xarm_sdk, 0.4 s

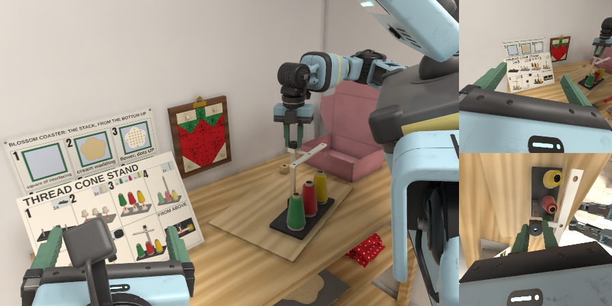R 411 -269 261, 0 0 -100, -100 -5 0, 26. L 405 425 418, 72 -70 -7, -68 -68 -27, 110. Base. Camera 155 604 633, 45 -80 -40, -89 -46 -8
right.set_servo_cartesian([411.0, -269.1, 261.3, 179.9, -0.1, -86.9])
right.set_gripper_position(204)
left.set_servo_cartesian([405.4, 425.2, 418.2, -103.9, -73.7, -120.8])
left.set_gripper_position(850)
base.move(0.0, 0.0, 0.0)

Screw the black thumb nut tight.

right.set_servo_cartesian([411.0, -269.2, 260.3, 179.7, 0.5, -87.3])
right.set_gripper_position(343)
left.set_servo_cartesian([405.4, 425.1, 418.3, -104.0, -73.7, -120.7])
